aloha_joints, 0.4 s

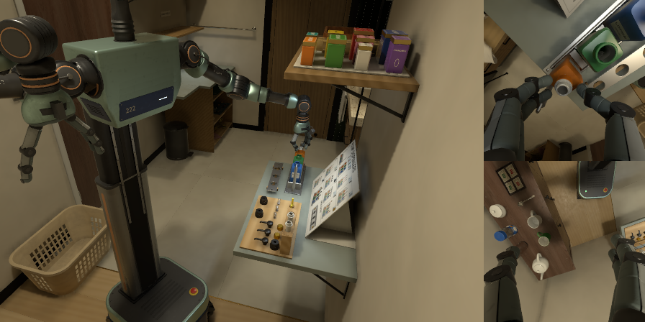R joints 27 100 126 -66 106 127, 331 -395 551, 0 0 -100, 0 100 0, 126, tips 0 -75 146, 12 74 147, -12 74 147. L joints 13 55 54 51 -77 36, 406 691 151, 3 8 -100, -43 -90 -9, 34, tips 0 26 146, 12 -25 147, -12 -25 147. Torso joints 897. Base. Camera 940 -649 882, -48 72 -51, 82 57 3
[0.219, 0.957, 0.934, 0.890, -1.341, 0.624, 0.27, 0.000, 0.026, 0.146, 0.012, -0.025, 0.147, -0.012, -0.025, 0.147, 0.464, 1.738, 2.199, -1.160, 1.849, 2.218, 1.00, 0.000, -0.075, 0.146, 0.012, 0.074, 0.147, -0.012, 0.074, 0.147, 0.897, 0.000, 0.000, 0.000]

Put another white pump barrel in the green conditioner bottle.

[0.145, 1.049, 1.098, 0.981, -1.411, 0.729, 0.27, 0.000, 0.027, 0.146, 0.012, -0.025, 0.147, -0.012, -0.025, 0.146, 0.471, 1.724, 2.199, -1.166, 1.862, 2.223, 1.00, 0.000, -0.075, 0.146, 0.012, 0.074, 0.147, -0.012, 0.074, 0.147, 0.897, 0.000, 0.000, 0.000]
